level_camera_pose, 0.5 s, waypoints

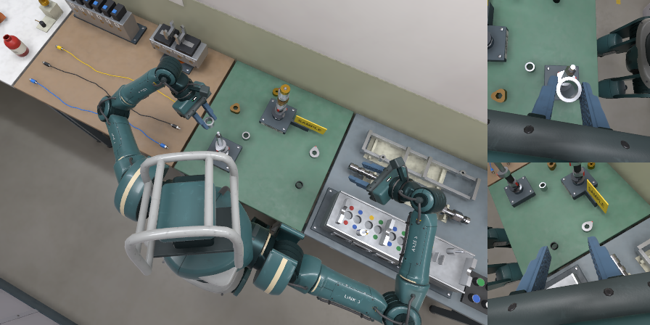R 353 876 216, -48 72 51, 73 -1 69, 52. L -111 891 390, 45 82 -36, -61 -1 -79, 31. Base. Camera 1162, 0 96 27, 100 0 0
R588719304452572551573499569052 L472723348545582464439499421031 B500500500

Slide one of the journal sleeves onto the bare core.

L479729341545582464439499421025
